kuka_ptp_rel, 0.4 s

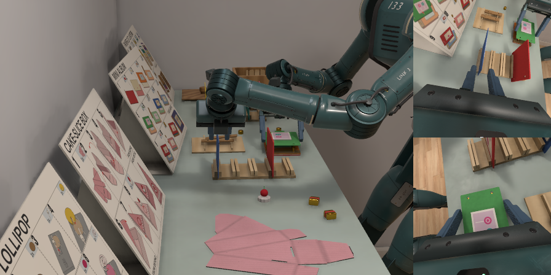R joints 22 33 -37 114 -113 77 -40, 383 -55 39, 3 64 -77, 100 -5 0, 93. L joints 54 33 -33 64 -90 92 -75, 571 203 128, 1 -70 -72, -100 2 -2, 26. Torso joints 386. Base. Camera 644 1780 597, -3 -96 -29, -100 3 -2

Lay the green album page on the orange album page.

R: PTP_REL {A1 -0.35, A2 -0.13, A3 -0.29, A4 -0.74, A5 -0.29, A6 -0.64, A7 -0.71}
R: GRIP(90.0)
